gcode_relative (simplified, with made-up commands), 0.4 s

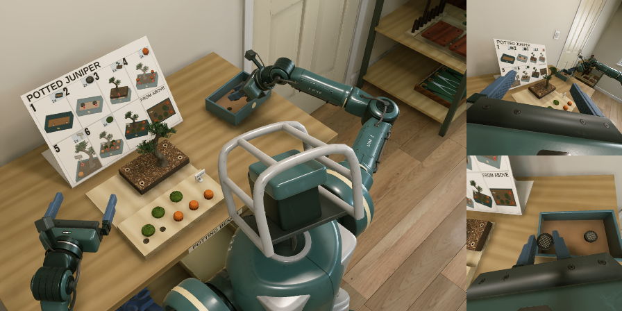R 573 -389 938, 70 23 -68, 33 -94 1, 33. L 405 230 1107, 66 -75 -7, -75 -66 4, 110. Base. Camera -284 447 1957, 48 -47 -74, -70 -72 0

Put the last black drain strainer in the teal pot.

T1 G91 G1 X3.7 Y-19.3 Z-11.7 A-0.1 B0.3 C-1.0 S30.4
